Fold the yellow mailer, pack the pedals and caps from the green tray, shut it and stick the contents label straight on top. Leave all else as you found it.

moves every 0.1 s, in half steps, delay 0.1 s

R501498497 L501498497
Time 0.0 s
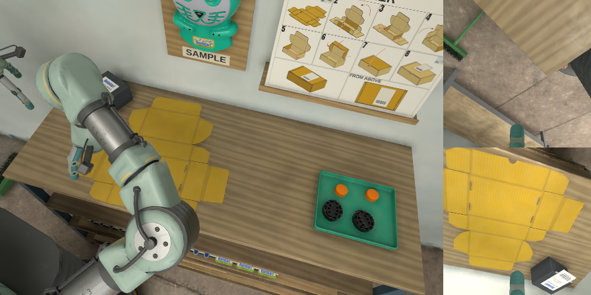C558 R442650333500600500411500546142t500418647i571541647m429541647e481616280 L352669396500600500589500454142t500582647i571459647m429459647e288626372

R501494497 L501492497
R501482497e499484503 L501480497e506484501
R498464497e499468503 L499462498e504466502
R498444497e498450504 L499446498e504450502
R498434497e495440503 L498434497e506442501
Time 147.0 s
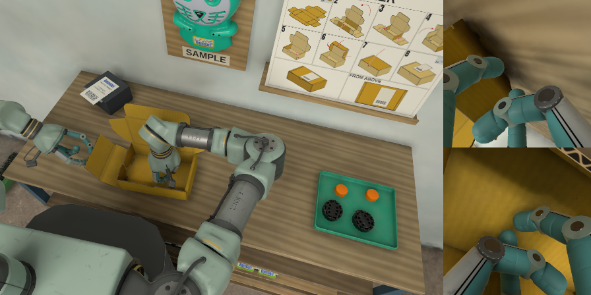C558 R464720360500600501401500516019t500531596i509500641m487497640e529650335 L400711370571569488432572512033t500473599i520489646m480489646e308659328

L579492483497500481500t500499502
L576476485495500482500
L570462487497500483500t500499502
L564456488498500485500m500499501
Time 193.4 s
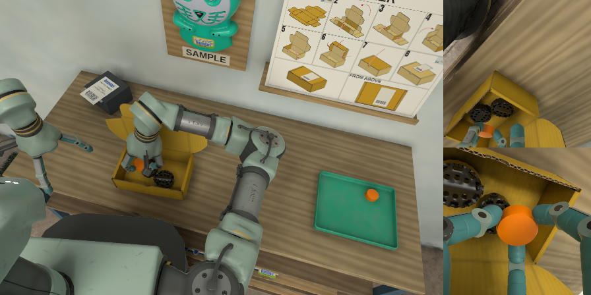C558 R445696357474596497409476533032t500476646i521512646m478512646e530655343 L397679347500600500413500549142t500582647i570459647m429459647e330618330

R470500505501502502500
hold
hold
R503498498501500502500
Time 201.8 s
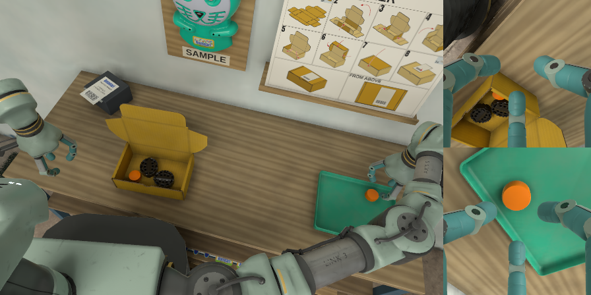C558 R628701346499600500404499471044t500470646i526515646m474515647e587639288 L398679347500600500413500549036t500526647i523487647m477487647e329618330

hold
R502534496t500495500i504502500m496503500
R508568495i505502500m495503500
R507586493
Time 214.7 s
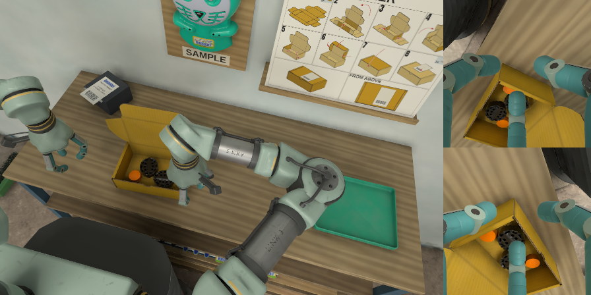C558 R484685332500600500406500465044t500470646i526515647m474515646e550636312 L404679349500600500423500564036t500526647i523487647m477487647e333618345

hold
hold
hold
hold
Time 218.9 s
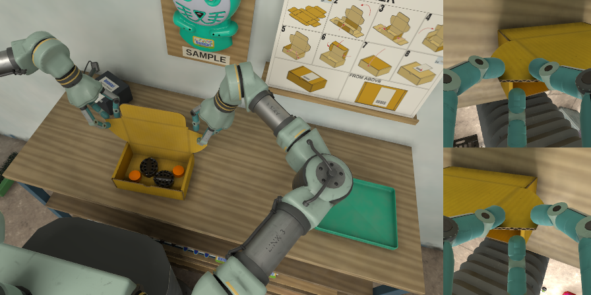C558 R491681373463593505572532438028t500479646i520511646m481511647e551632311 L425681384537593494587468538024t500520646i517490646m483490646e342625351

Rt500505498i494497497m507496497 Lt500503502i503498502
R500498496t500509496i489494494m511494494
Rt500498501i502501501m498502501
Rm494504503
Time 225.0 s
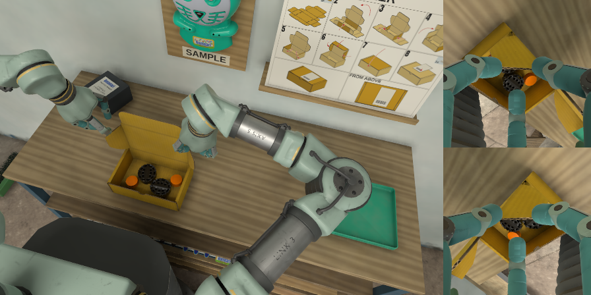C558 R488669356487595528489526404033t500476647i521512646m479512646e556623305 L424669372525595518533474591033t500524646i521487646m479488647e340615348

R513412499499502503500t500506500m504498500 L462456484489488498500t500509500
R509400506493512511500t500506500i496498500m504498500 L466462491473472491500
R496420509485526521500t500505500i496498500m504498500 L485486502458458486500
R483450518475540535500t500506500i496498500m504498500 L503510512444448483500
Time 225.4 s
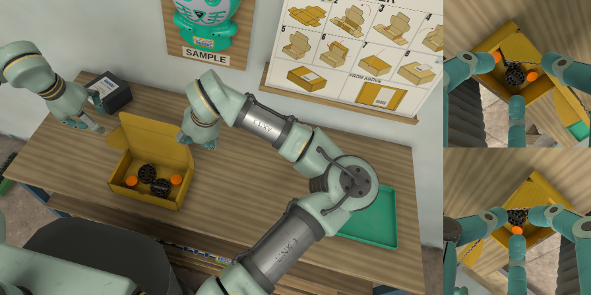C558 R490657356486595527486525404022t500482647i517510646m483510646e556617303 L420664370525596514527479594050t500534646i528484647m472483647e336613346

R474470523470550543500t500506500i496498500m504497500 L512518519442446482500
R472480523466556547500t500505500i496498500m504497500 L512518516442446482500e505538511
R468482520466556547500t500506500i496498500m504497500 L511516514443446481500e504540510
R460484518470552543500t500506500i496497500m504498500 L509514511443444481500
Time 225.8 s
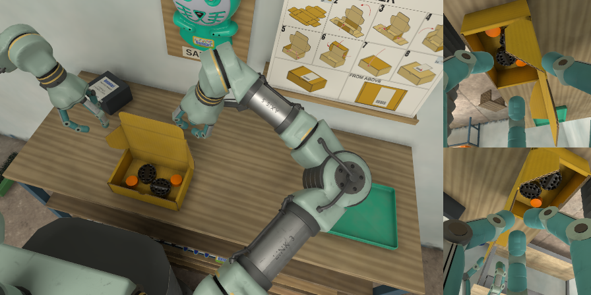C558 R486651360470594517457503410011t500489647i513508647m487507647e553619306 L421666372534593491495511599051t500534646i529483647m471483647e337620348

R446490520474544538500t500505500i496497500m504498500 L508516509443444481500
R416500525484528524500i496497500m505498500 L507516512443444481500
R399508528i495497500m505497500 L509518514443446481500
R408510523i495497499m505497499 L509518514443446481500
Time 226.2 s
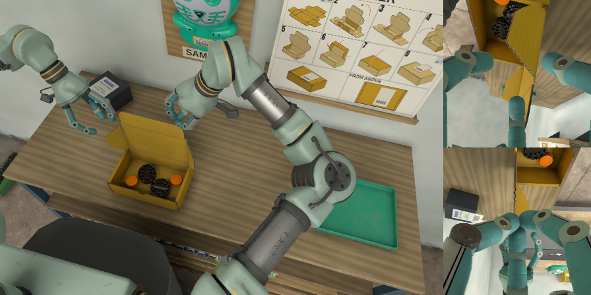C558 R474649364452587513436475427001t500494648i509505647m492505647e547627314 L424669374553581473464550579051t500534646i529483647m471483647e335631348

R440508514t500504498i496498498m504497498 L507518512443446481500
R474502504t500506497i494497496m506496496 L508518509443444481500
L513516506444446483500
L530514502455458486500
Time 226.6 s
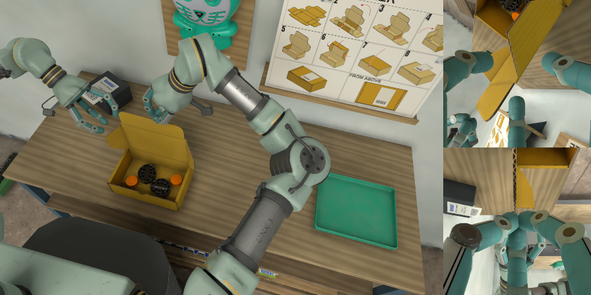C558 R463651367452587513436475428000t500494648i507504647m493504648e542627318 L425672376569565468451574547051t500534646i529483647m471483647e333638347

L546512502469470489500
L558518499
L558524499493494497500
Rt500505497i495497497m505497497 L543528501
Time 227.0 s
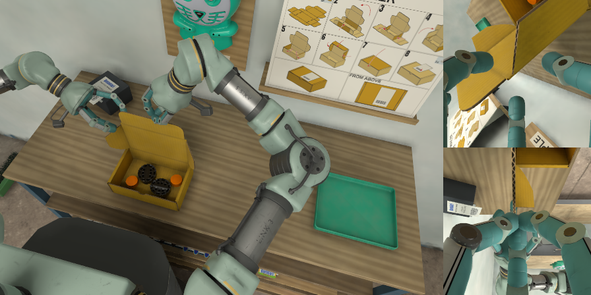C558 R463650367452587513436475428000t500494647i507505647m493504647e542627318 L432675377579553471450585519051t500534646i529483647m471483647e333645346

L525530503
Rt500504497 L511520502
hold
hold
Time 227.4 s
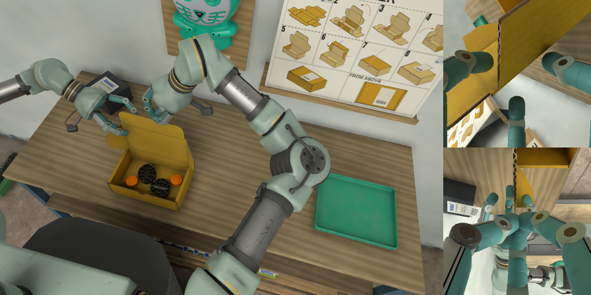C558 R464651367452587513436475427000t500494647i507505647m493505647e542627318 L438680378580553471450585518051t500534646i529483647m471483647e337648348

hold
Rm504498497
Rt500504498
R502498496
Ri496498498 L501496494
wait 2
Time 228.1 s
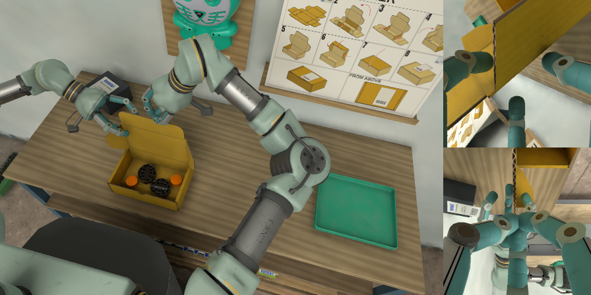C558 R464651367452587513436475427000t500494647i507505647m493505646e542627318 L438680378580553471450585518051t500534646i529483647m471483647e337648348

hold
R501510497 L503496505
R502522499e499526503 L504496510
R502534499 L504496510
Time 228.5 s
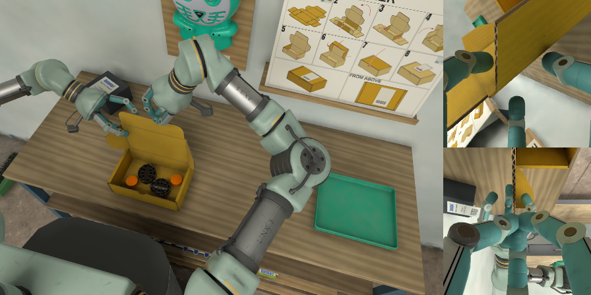C558 R464652367452587513436475427000t500494647i507505647m493505646e542629318 L438680379580553471450585518051t500534646i529483647m471483647e338648349

R503534501
R502524499
Rt500503498
Rt500507496i491494494m511493494
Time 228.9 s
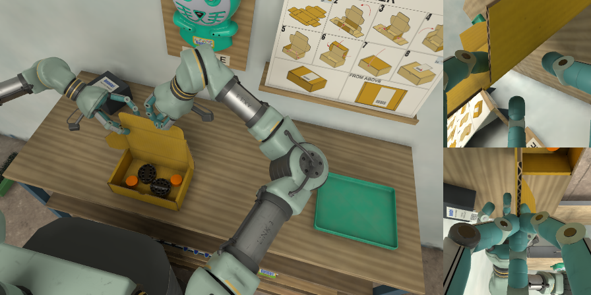C558 R464656368452586513436475427000t500496646i506505646m493506647e542632318 L438680379580553471450585518051t500534646i529483647m471483647e339648349

Rt500518488i478486482m524485481
Rt500527479i467480467m535479466
Rt500529478i467480466m535479465
Rt500529479
R497504492i467479467
R495504482502500499500m534478466
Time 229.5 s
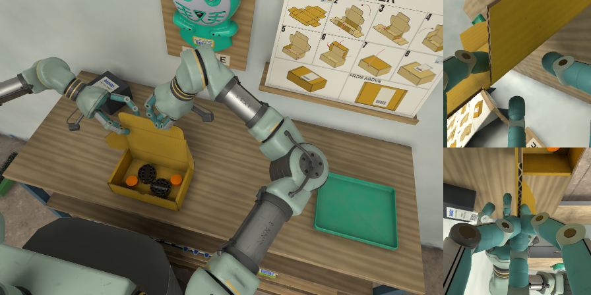C558 R464656368452587513436475427000t500498644i505505645m494506646e542632318 L438680380580553471450585518051t500534646i529483647m471483647e339648349

R492506472
R490510466504500500500t500527479
R489514464506500498500t500529478 L496498498
R490518466508500497500 L490496499i499499499
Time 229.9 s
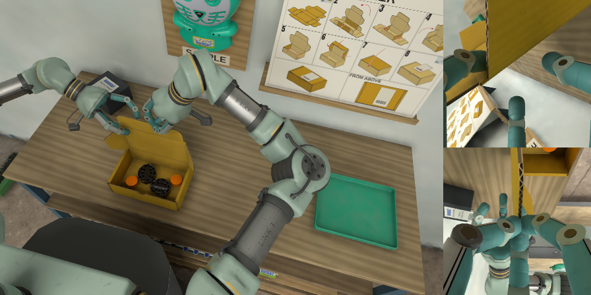C558 R463657364452586515436477427000t500498645i505506646m494506646e543633317 L438680379580553471450585518052t500534646i531483647m471483647e339648349

R490522466508500497500t500528479 L472494501i497499499
R490530466508500497500m535477465 L451488500
R490536466510500496500 L431474503i494501498
R491540468510500496500 L424456503i494501498
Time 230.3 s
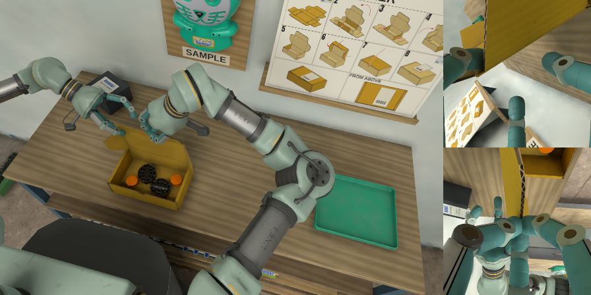C558 R461659358453586521436483426000t500499645i504507646m494507646e546636315 L433679379580553471450585518054t500534646i532481647m471483647e334647347

R492542472510500496500t500526480i469477468m533477467 L437452502i495502498
R492542476510500496500t500526481 L464468499i500501500
R494544480510500496500t500526480i468477466m534477466 L489486498
R495546484511500495500t500527480i467476465m535476465 Li502500501
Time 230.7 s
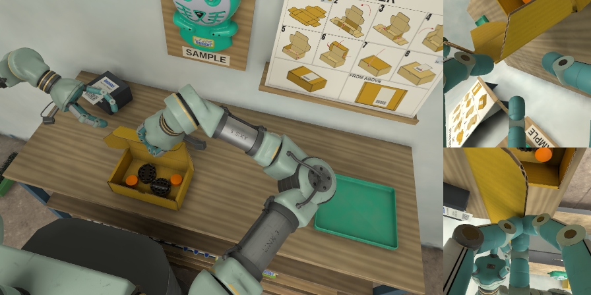C558 R460664354455585525435488425000t500499644i505507647m494507646e548639314 L423673380580553471450585518051t500534646i527483645m471483647e329644344

R498546489512500497500t500527479i466476464
R500546496512500497500
R501540502512502497500
R502536506510500496500t500526480
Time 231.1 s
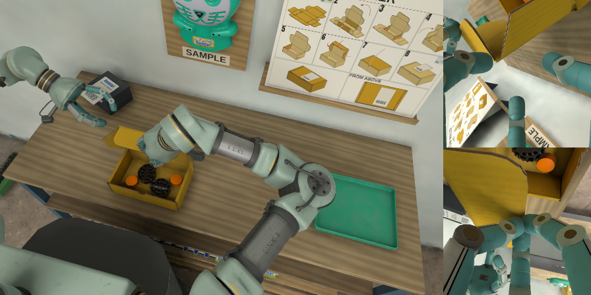C558 R460672352456584532435495424000t500500644i506508647m495508646e549643312 L423673380580553471450585518052t500534646i529483646m471483647e329644344

R503530508510500496500
R504526510511500498500
R504520507t500525480
hold
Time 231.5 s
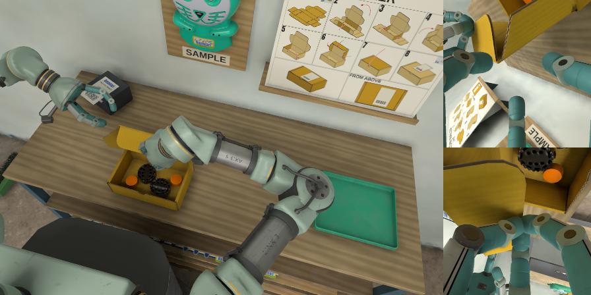C558 R460677354458583537435501424000t500500644i505508647m495508646e549647312 L423673380580553471450585518052t500534646i529483646m471483647e329644344

R503504501502500499500
hold
hold
hold
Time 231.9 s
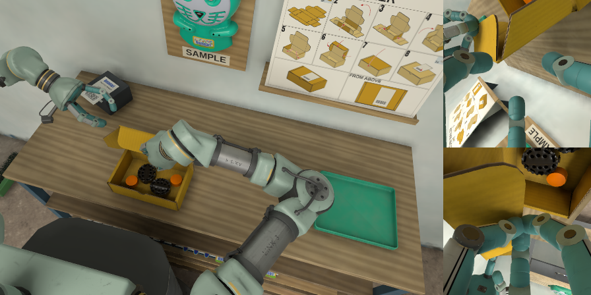C558 R460679355458582539435503424000t500500644i505508647m495507646e549648311 L423673380580553471450585518052t500534646i529483646m471483647e329644344

R498476489489500502500t500520484i471479470m530479471 L474478488518518487500t500507500i507496500m493497500
R497450481480500506500t500496496i492492489m508492489 L448462481533536474500
R498426485476500508500t500472502i521509500m479509500 L432452479545550462500
R498420494478500507500t500461502i532516501m468517501 L443458481546554461500
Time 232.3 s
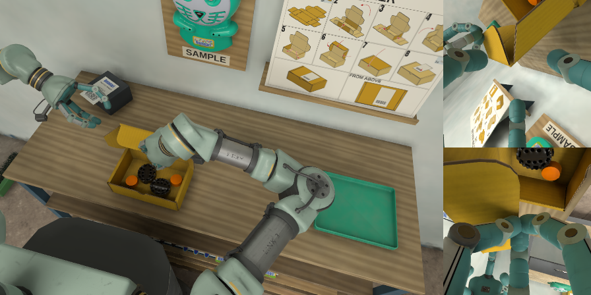C558 R460674353457584533435496424000t500496643i506505645m494505645e549646312 L418669378581549467461586534063t500540647i534480646m466481647e327644342

R500418504486500504500t500465503i530517503 L475478490547554458500i501500500m499499500
R507420507490500504500t500474500i518510501m482510501 L504498500547554458500
R529432505495498503500t500492500 L527514505547554458500
R557448500495494508500t500499500 L533518507548554460500
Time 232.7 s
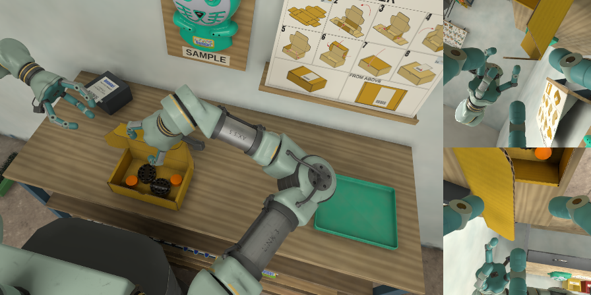C558 R460661353455585526435488425069t500455646i535521647m464522647e547637314 L413666377579540453498577564066t500541646i536479646m464480647e328645343

R591468495499488513500t500504500 L535516506548554460500
R616482489499484517500t500503500i500499500m500499500 L535518504548554460500
R632492488500482519500 L543524497543548463500
R636494487499482517500i499499500m501499500 L549532491537540469500
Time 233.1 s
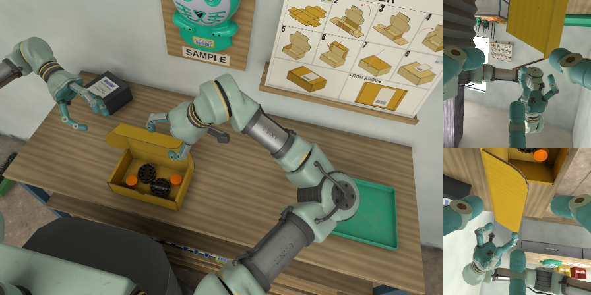C558 R476655353447582521442482421069t500458646i537522647m463522647e556636305 L418669378571537440538552577066t500541646i536479646m464479647e341647350

R635494488499482517500 L539528490525526480500
R625498492500480519500 L524518492514514489500
R580520504500470531500 L507506496
R531550519499458543500 L502502496502502499500
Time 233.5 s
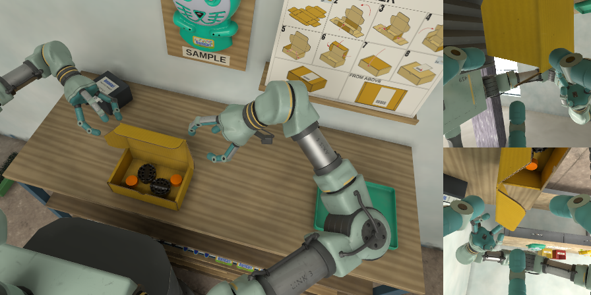C558 R500655352433574512456475414067t500458646i536521647m464521647e569641287 L425674377565538435555535576066t500541646i536479646m464479647e350650354

R489574531497448552500
R471582537497444556500
R459578533499452548500
R452566525501462539500 L498496497
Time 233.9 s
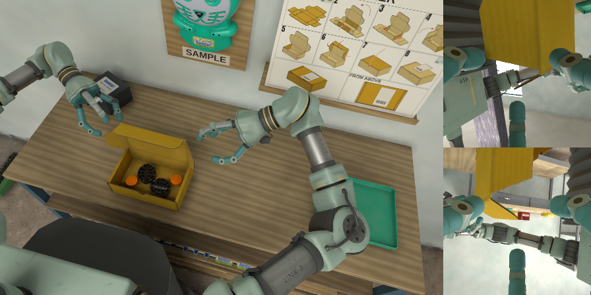C558 R497668357414549486495465407067t500458646i536521647m464521647e561653297 L425675377565538434556535575066t500541646i536479646m464479647e350650354

R456544513502476525500
R470524505501486513500
R486508500
hold
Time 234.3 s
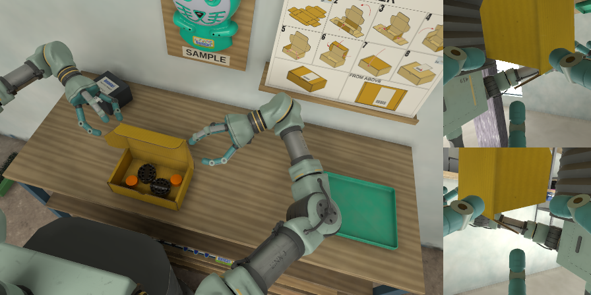C558 R491674359411538476510465407067t500458646i536521647m464521647e555658302 L425674377565538434556535575066t500541646i536479646m464479647e350649354

hold
hold
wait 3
R498496497 L498498494
hold
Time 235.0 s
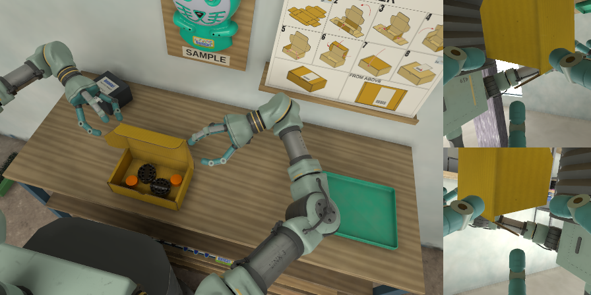C558 R491674359411539476510466407067t500458646i536521647m464521647e555658303 L425674377565538434556535575066t500541646i536479646m464479647e350649354

hold
hold
R478496502500492500500 L520498490500508500500
R457498506498484501500 L541498483500516500500
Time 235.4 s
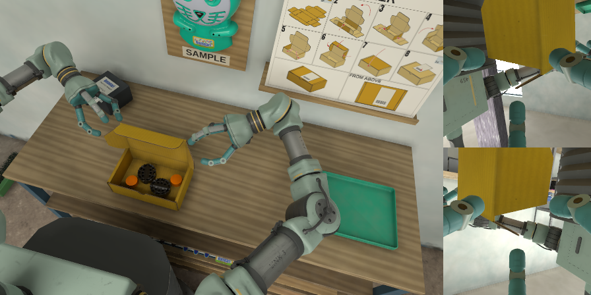C558 R491674359411539476510466407067t500458646i536521647m464521647e555658303 L424674377565538434556535575066t500541646i536479646m464479647e350650354

R437498509498478497500 L559498477500522504500
R437502509497480492500 L558500475502522511500
R443506503497482483500 L551506472505520516500
R450512496496484479500 L542514469508516521500
